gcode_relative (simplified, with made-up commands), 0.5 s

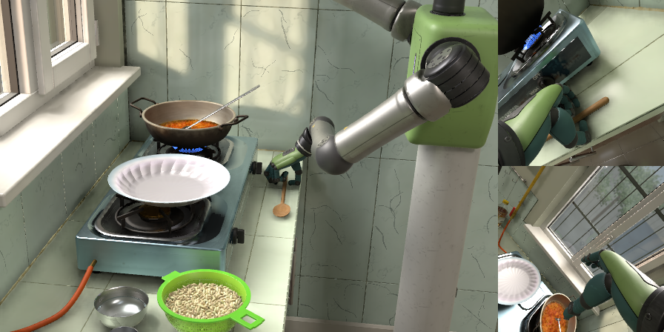R 493 0 621, 40 0 -92, 86 34 38, 96, tips 15 -12 123, 21 106 124, 4 106 125, -13 107 122, -28 104 102. L 425 -224 -4, -1 0 -100, -100 -3 1, 18, tips 17 -24 106, 17 -70 107, 6 -44 75, -10 -40 66, -21 -39 59. Camera 303 1628 837, 11 -92 -39, -99 -13 3

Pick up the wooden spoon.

T2 G91 G1 X0.0 Y0.0 Z0.0 A0.0 B0.0 C0.0 S8.7
T2 M100 (thumb) 0.9 -5.7 -0.7
T2 M100 (index) 1.3 8.5 0.3
